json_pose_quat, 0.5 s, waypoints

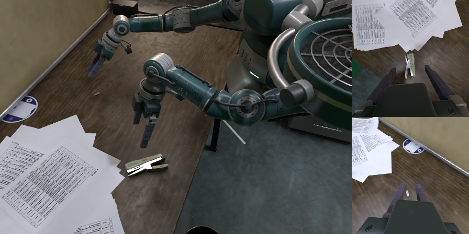R 502 -467 118, 64 -9 -76, -14 -99 0, 30. L 449 -48 186, 29 -4 -96, -12 -99 0, 80. Camera 576 462 834, -28 -60 -75, -90 43 0
{"right": {"position": [0.502, -0.467, 0.118], "rotation": [0.025, 0.937, -0.065, 0.342], "gripper": 0.030}, "left": {"position": [0.449, -0.048, 0.186], "rotation": [0.010, 0.987, -0.061, 0.149], "gripper": 0.080}}

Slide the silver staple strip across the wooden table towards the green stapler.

{"right": {"position": [0.502, -0.467, 0.030]}, "left": {"position": [0.449, -0.048, 0.098]}}
